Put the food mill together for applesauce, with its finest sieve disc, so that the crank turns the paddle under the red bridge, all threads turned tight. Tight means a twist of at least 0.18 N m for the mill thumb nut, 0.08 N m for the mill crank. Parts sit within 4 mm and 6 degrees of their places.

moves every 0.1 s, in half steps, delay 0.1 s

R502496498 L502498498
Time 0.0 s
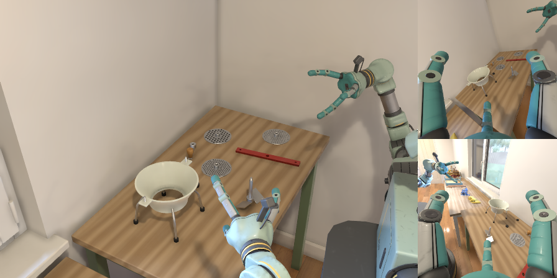C534 R588666557414507450456539581142t500418647i571541647m429541647e665722561 L515667437487507599598483514142t500582647i571459647m429459647e527708325

R502494498 L502496498
R502488498e500490500 L502488498e500490502
R502476498e500478500 L502476498e500480500
R502464498e500466500 L502464498e500466500
R501452496e500456500 L501454496e500458500
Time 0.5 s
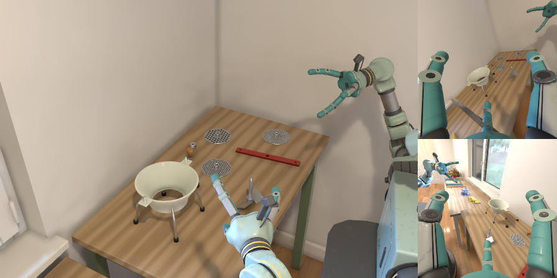C534 R588665557414507450456539581142t500418647i571541647m429541647e665720561 L515665437487507599597483514142t500582647i571459647m429459647e526707325

R501442496e498446502 L501444496e498448502
R501432496e497436505 L501432496e495440505
R502436498e499440504 L502436498e497442505
R502440498e498444502 L502442498e496446503
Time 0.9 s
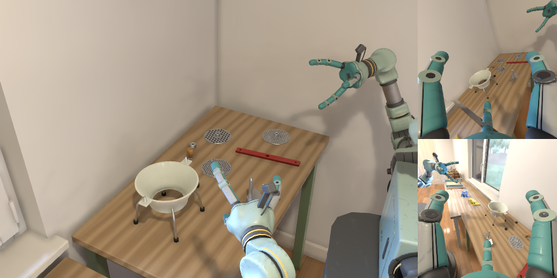C534 R588656557414507450456539581142t500418647i571541647m429541647e665711562 L515656437487507599598483514142t500582647i571459647m429459647e526698326

R502448498e500450500 L502450498e500452500
R502448498e500450500 L502448498e500452500
R502446498e500448500 L502446498e500450502
R501444496e500446500 L502444498e500448502
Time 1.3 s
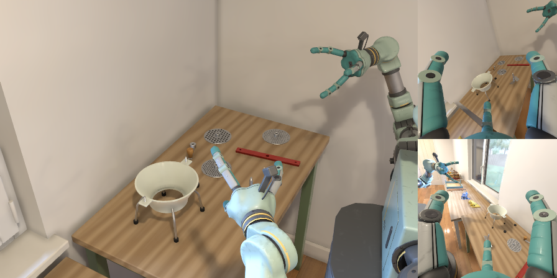C534 R588646557414507450456539581142t500418647i571541647m429541647e665702562 L515647437487507599597483514142t500582647i571459647m429459647e526689326

R501442496e500444500 L502442498e500446502
R503442495e500444500 L504442497e500446500
R504442497e500444500 L503442495e500446500
R502442498e500444500 L503442495e500446500
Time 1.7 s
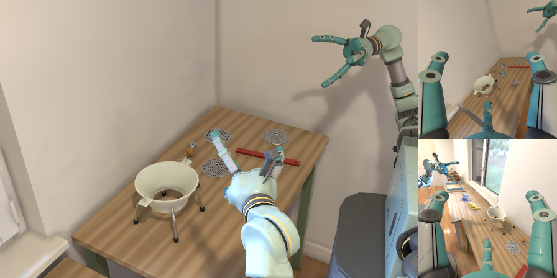C534 R588637557414507450456539581142t500418647i571541647m429541647e665693562 L515637437487507599598483514142t500582647i571459647m429459647e526679326

R502442498e500444500 L501442496e500446500
R502442498e500444500 L502444498e500446500
R502442498e500444500 L502444498e500446500
R502442498e500444500 L502444498e500446502
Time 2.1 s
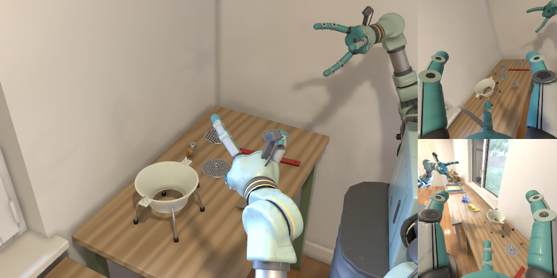C534 R588627557414507450456539581142t500418647i571541647m429541647e665683562 L515628437487507599598483514142t500582647i571459647m429459647e526670326

R501440496e500442500 L502442498e500444502
R501442496e500444500 L502442498e500446500
R501442496e500444500 L501442496e500446500
R504448497e500448500 L501448496e502450500
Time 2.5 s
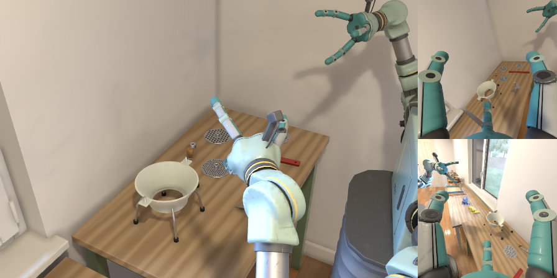C534 R588618557414507450456539581142t500418647i571541647m429541647e665673562 L515618437487507599598483514142t500582647i571459647m429459647e526660326

R504454497e502454498 L501456496e504456497
R504466497e501466496 L502468498e504466497
R501478496 L502480498
R501490496
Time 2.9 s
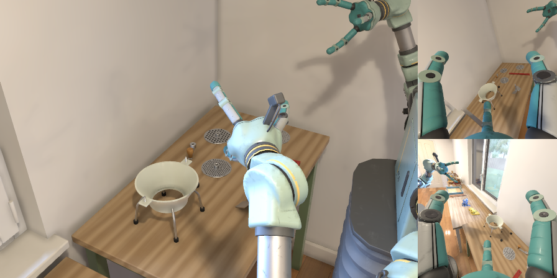C534 R588610557414507450456539581142t500418647i571541647m429541647e665665561 L515611437487507599598483514142t500582647i571459647m429459647e526652325

hold
hold
hold
hold
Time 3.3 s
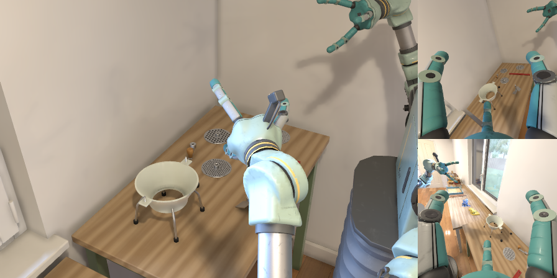C534 R588609557414507450456539581142t500418647i571541647m429541647e665665561 L515610437487507599598483514142t500582647i571459647m429459647e527651325

B500499501
B500495509
B500487524
B499478540
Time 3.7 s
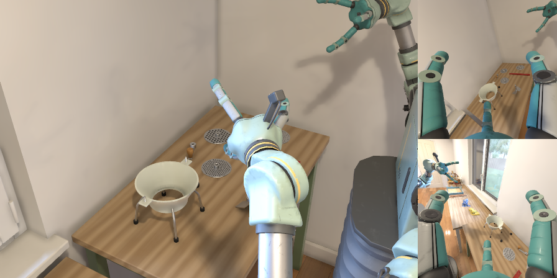C534 R587609557414507449455539580142t500418647i571541647m429541647e664665562 L515610436486507599597483515142t500582647i571459647m429459647e528651325

B499471553
B500465563
B501461570
B501459573
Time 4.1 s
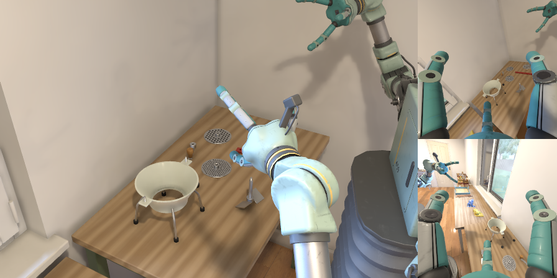C534 R573609561422507437444539573142t500418647i571541647m429541647e648665577 L519610430472507596594483529142t500582647i571459647m429459647e547651323

B501461572
B500464566
B500469557
B500475545
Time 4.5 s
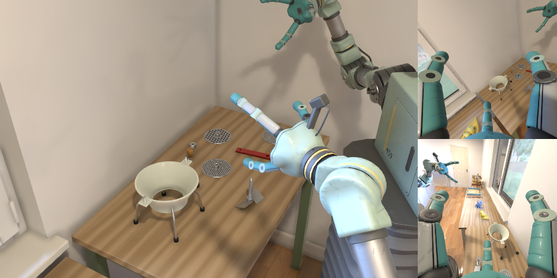C534 R550610565437507422430540560142t500418647i571541647m429541647e620664595 L524610426452508588586483548142t500582647i571459647m429459647e574651325

B500483531
B500492515
hold
hold
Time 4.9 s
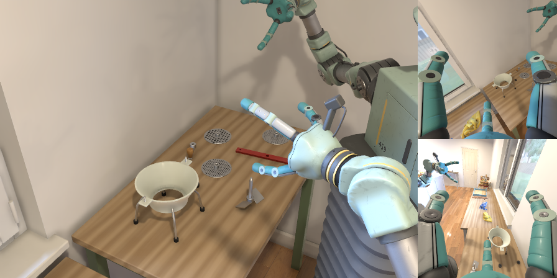C534 R539609564445507417425539553142t500418647i571541647m429541647e606664601 L527610423444507582581483556142t500582647i571459647m429459647e588651328

hold
hold
hold
hold
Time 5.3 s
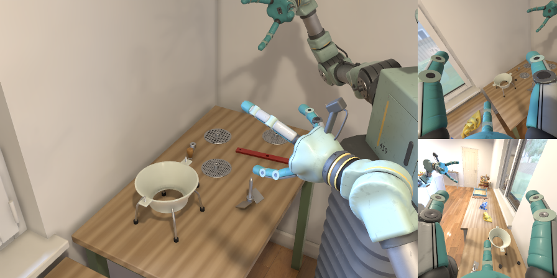C534 R539609562445507417425539553142t500418647i571541647m429541647e606665601 L527610422444507583581483556142t500582647i571459647m429459647e587651328

hold
hold
hold
R509528519503504479500t500502500i498499500m502499500
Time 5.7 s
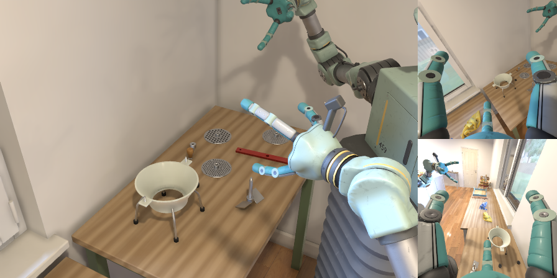C534 R539609563445507417425539553142t500418647i571541647m429541647e606665601 L527610423444507583581483556142t500582647i571459647m429459647e587651328

R515560544503508457500t500511500i491495500m509495500
R523594569504516435500t500512500i490494500m510494500
R527608581504520424500t500510499i491495499m509495499
R527616585506528422500t500507499i491495499m509495499
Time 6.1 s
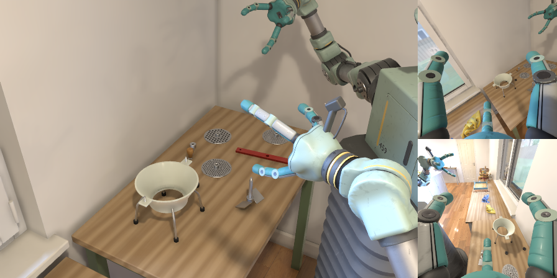C534 R540618569444519419436552556129t500428647i563536647m437536647e610664601 L527610422444507583581483556142t500582647i571459647m429459647e587651328

R525616585508532422500t500505500i490494500m510494500
R525616583508538424500t500505500i489494500m511494500
R525616583509542426500t500506500i489494500m511494500
R525618583511548429500t500508500i490494500m510494500
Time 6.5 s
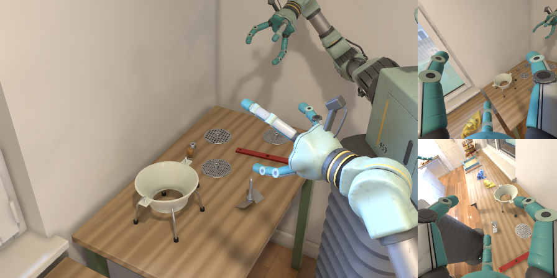C534 R544639585446547430476571566105t500436647i551530647m449529647e621660602 L527610423444507583581483556142t500582647i571459647m429459647e587651328

R527620583512552433500t500508500i490494500m510494500
R529622581515556439500t500509500i490494500m510494500e532498495
R532624576515560443500t500509500i490494500m510494500e529516489
R535626567516562449500t500509500i490494500m510494500
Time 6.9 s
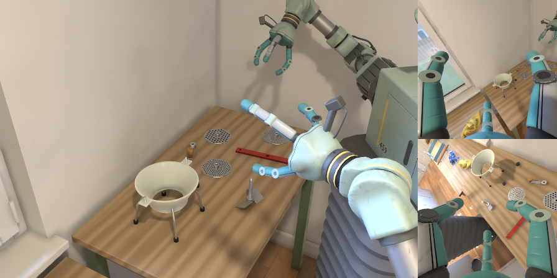C534 R549661600453572449526567570080t500446646i539522647m461522647e629657602 L527610422444507583581483556142t500582647i571459647m429459647e587651328

R538630559517564453500t500512500i490494500m510494500
R541632552518566459500t500512500i491495500m509495500
R542634550520568462500t500512500i496497500m504497500 L504498497
R542634548521570468500t500512500i496498500m504498500
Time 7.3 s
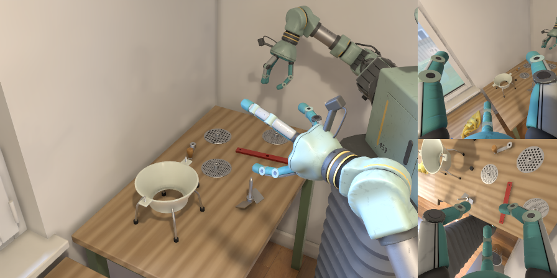C534 R555685612462588473567547558053t500460647i527516647m473516647e634662599 L527610423444507583581483556142t500582647i571459647m429459647e587651328

R542634548524570472500t500502500i496498499m504498499
R542634548527572478500t500509497i484491494m516491494
R542634548527572482500t500503500i499499500m501499500
R542636548530572487500t500510498i492495497m508495497e521550466
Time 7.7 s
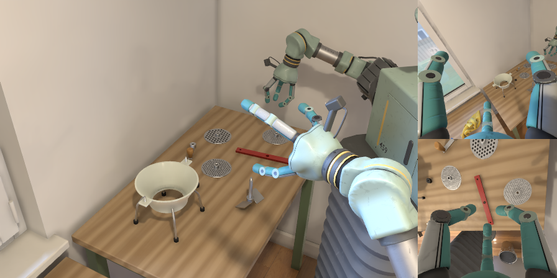C534 R562709621473596499592526529035t500469646i520512645m480512645e640671594 L527610422444507583581483556142t500582647i571459647m429459647e587651328

R540632546531570491500t500499502i507504503m493504503e520530475
R537618541530562495500t500499501e516518483
R531594532524550500500e509506493
R521560519516532501500e506500497
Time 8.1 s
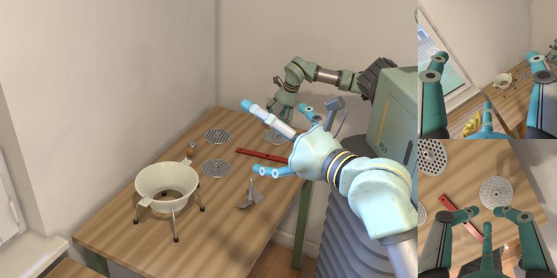C534 R568732630484595525598518493033t500473646i520512646m480512646e643677589 L527610422444507583581483556142t500582647i571459647m429459647e587651328

R511526508e502496502
Re500496502
hold
hold
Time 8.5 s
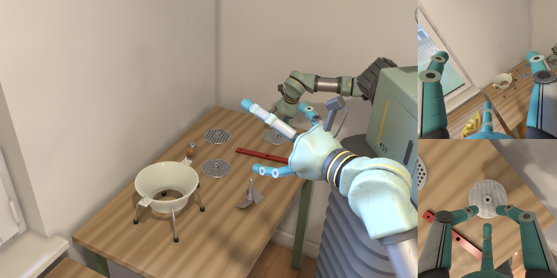C534 R571740633488593534596519480037t500473646i523513647m477513647e644677589 L527610422444507583581483556142t500582647i571459647m429459647e587651328

hold
hold
hold
R504494499
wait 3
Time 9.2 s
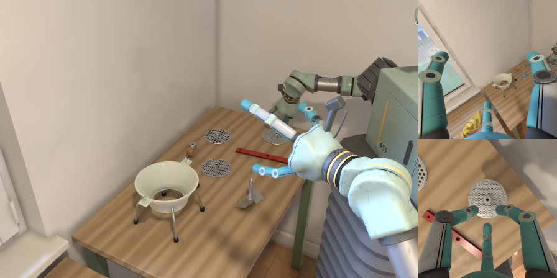C534 R571739633488593534596519480037t500473646i523513647m477513647e644677589 L527610422444507583581483556142t500582647i571459647m429459647e587651328

hold
R496512515483502495500
R492528528466502487500
R488542540453500483500
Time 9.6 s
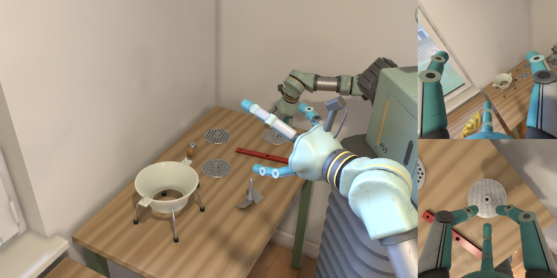C534 R571741634490595530596517479037t500473646i523513647m477513647e643677589 L527610422444507583581483556142t500582647i571459647m429459647e587651328

R486548541451500483500e386466548
R489548534460500488500e394474535
R496546525475500494500
R502540512
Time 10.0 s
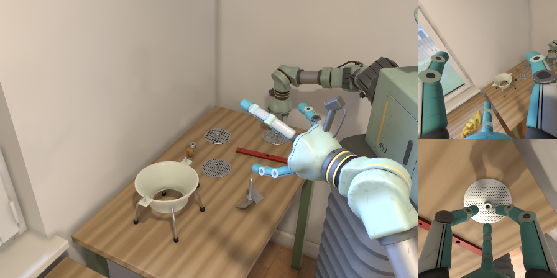C534 R569750640499600503597501477037t500473646i523513647m477513647e625672597 L527610423444507583581483556142t500582647i571459647m429459647e587651328

R504536501496500499500
R504524497
R502514498
hold
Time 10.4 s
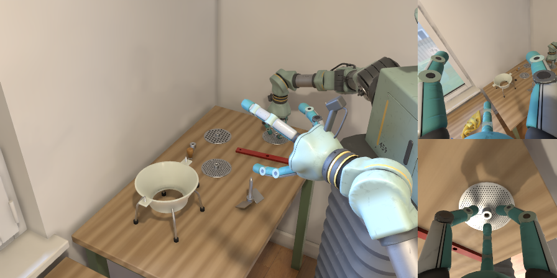C534 R569756641500600499597500477037t500473646i523513647m477513647e618674597 L527610422444507583581483556142t500582647i571459647m429459647e587651328

hold
hold
hold
R502496500t500505500i495497500m505497500
R500498502
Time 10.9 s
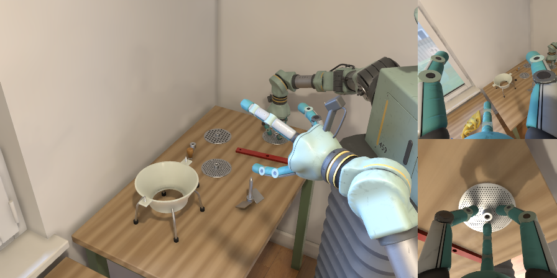C534 R569756641500600500597500477037t500473646i523513647m477513647e618674596 L527610423444507583581483556142t500582647i571459647m429459647e587651328

Rt500505500i495497500m505497500
R500498502t500505500i495497500m505497500
Rt500505500i495497500m505497500
Rt500505500i495497500m505497500
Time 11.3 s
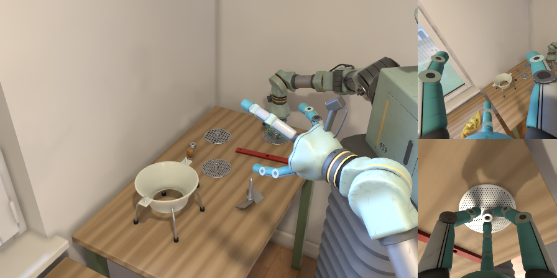C534 R568757641500600500597500477025t500479646i517510647m483510647e617674596 L527610422444507583581483556142t500582647i571459647m429459647e587651328

Rt500505500i495497499m505497499
Rt500502500i499500499m501500499
Rt500507496i489494494m511494494
Rt500515492i479488487m521488487
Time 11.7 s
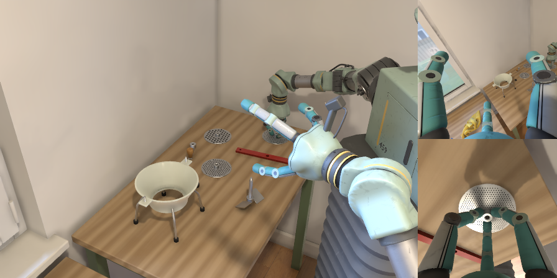C534 R568757642500600500597500477017t500483647i514508647m485508647e617674597 L527610423444507583581483556142t500582647i571459647m429459647e587651328

Rt500520488i473484481m527484481
hold
R502496498i475486482m526487482
hold
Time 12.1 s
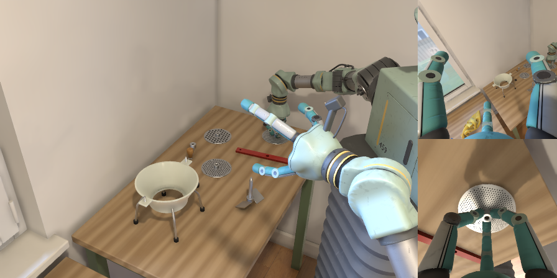C534 R568757642500600500597500477013t500485646i512507646m486506646e617674596 L527610423444507583581483556142t500582647i571459647m429459647e587651328

R502482498i476485482m527487481
R502456498
R490430485
R470418464
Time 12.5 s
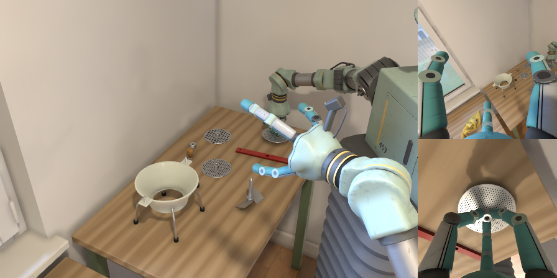C534 R568753642500600500597500477013t500485645i512508646m486506646e618673597 L527610423444507583581483556142t500582647i571459647m429459647e587651328

R445420436500502500500e512470510
R425430411
R413440396
R406444389500502500500i477484482m527488481
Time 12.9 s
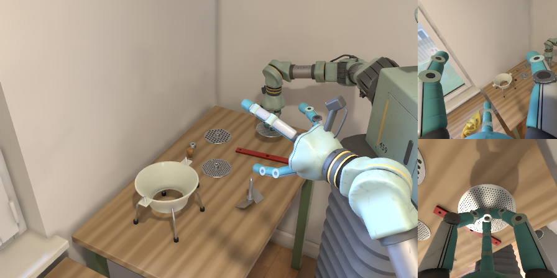C534 R559741631500600500597500476013t500485645i512508646m486506646e621667599 L527610422444507583581483556142t500582647i571459647m429459647e587651328

R406446389
R406446389
R406446389498502500500e424482506
R406446389
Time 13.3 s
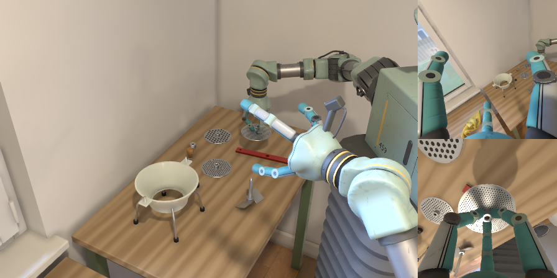C534 R542732612500600501597500475013t500485645i512507646m487507646e613664601 L527610423444507583581483556142t500582647i571459647m429459647e587651328

R411448395
R418452404500502502500e413470498
R428454412
R430456416
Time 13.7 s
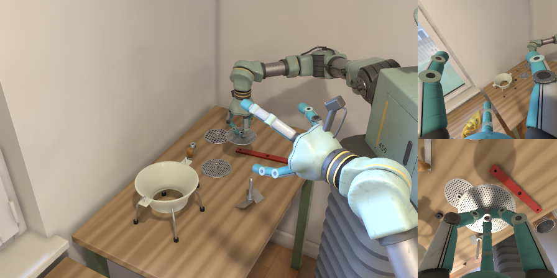C534 R526724594501600501597500474013t500485645i512507646m487507646e598660601 L527610422444507583581483556142t500582647i571459647m429459647e587651328

R430456414498502500500
R423456409
R413452400498502500500
R406448393
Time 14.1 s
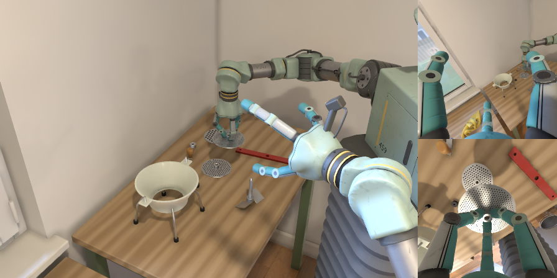C534 R514718579501600500596499473013t500485645i512507646m487507646e584661598 L527610423444507583581483556142t500582647i571459647m429459647e587651328

R403448388498502502500e377492440
R401452386e379472438
R401462386e380462432
R401474386500502502500e380458422
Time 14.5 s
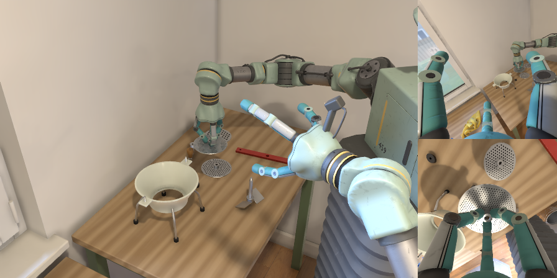C534 R497710560501600499596499472013t500485645i512507646m487507646e565661588 L527610422444507583581483556142t500582647i571459647m429459647e587651328

R401486384e384464409
R399494384500502502500e389468396
R399500384e397474385
R406502389500502502500
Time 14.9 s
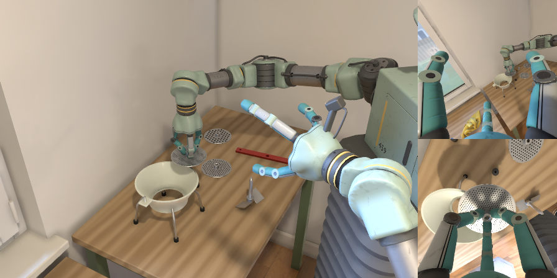C534 R480709541501600499596499471013t500485645i512507646m487507646e545655574 L527610422444507583581483556142t500582647i571459647m429459647e587651328

R420502403
R440500426e442482404
R467498459
R487496484
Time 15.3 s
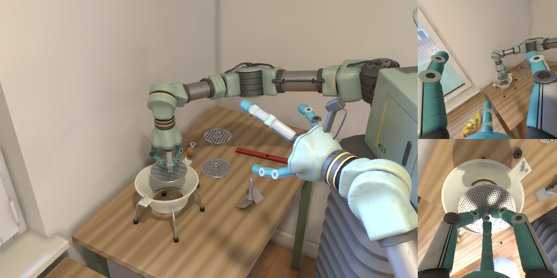C534 R466710525501600500595499470013t500485645i512507646m487507646e532652555 L527610422444507583581483556142t500582647i571459647m429459647e587651328

hold
hold
hold
hold
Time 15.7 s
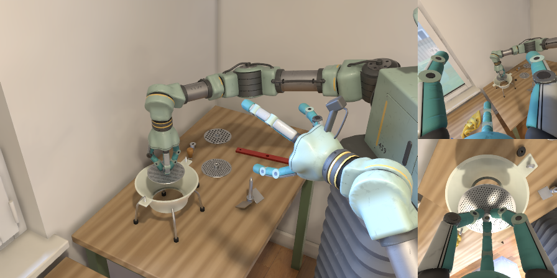C534 R465710524500600500595500470013t500485645i512507646m487507646e530650552 L527610422444507583581483556142t500582647i571459647m429459647e587651328

hold
hold
hold
hold
hold
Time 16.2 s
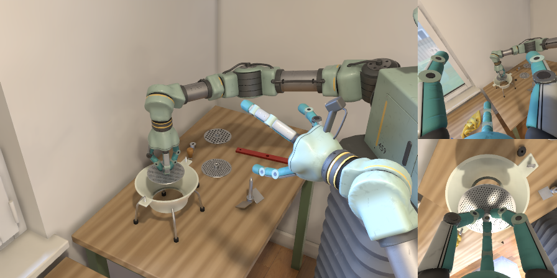C534 R465710523500600500595500470013t500485645i512507646m487507646e530651552 L527610422444507583581483556142t500582647i571459647m429459647e587651328

hold
R502518502502500500500
R503542504
R505566503502500498500
R504578501
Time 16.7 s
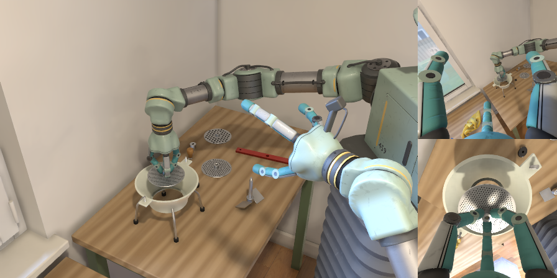C534 R465714524500600500595500470013t500485645i512507646m487507646e530652551 L527610422444507583581483556142t500582647i571459647m429459647e587651328

R504582499i476484482m527488482
R504582499
R504570499
R504556501
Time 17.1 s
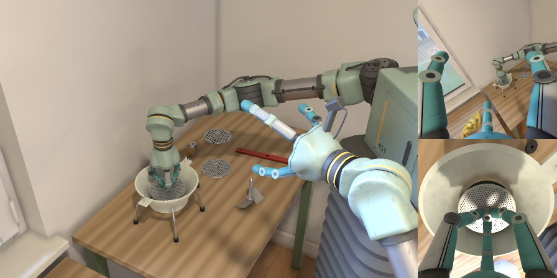C534 R465729524502600500595499470013t500485645i512507646m487507646e531659548 L527610422444507583581483556142t500582647i571459647m429459647e587651328

R504534501
hold
hold
hold
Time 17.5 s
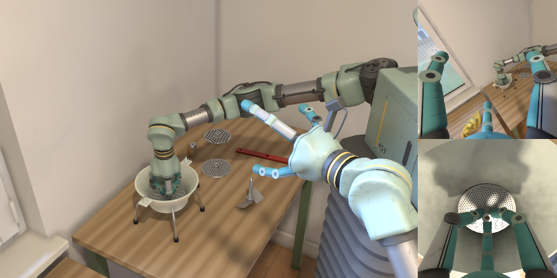C534 R465735524501600500595499470013t500485645i512507646m487507646e531663545 L527610422444507583581483556142t500582647i571459647m429459647e587651328

hold
hold
hold
hold
R504496501
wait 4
R502500502
R502504502
R504508499
